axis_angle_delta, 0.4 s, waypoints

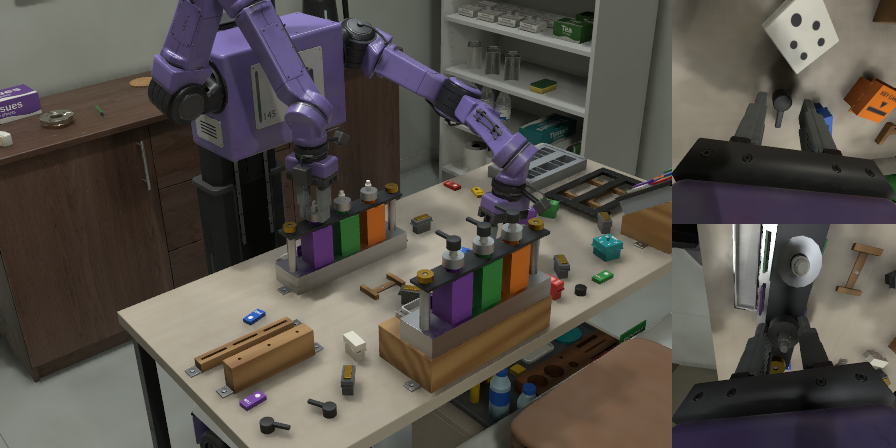R 386 -149 152, 0 0 -100, 95 30 0, 34. L 608 152 34, -3 -17 -98, -17 -97 18, 40. Base. Camera 1576 -1066 926, -68 56 -47, 65 76 -5

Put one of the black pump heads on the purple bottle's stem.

right position: 0.0 0.0 0.1; rotation: 0.12 0.04 -0.99 0.4; gripper: 0.0
left position: 0.0 -0.1 -1.5; rotation: 0.00 -0.99 -0.13 0.1
base: 0.0 0.0 0.0
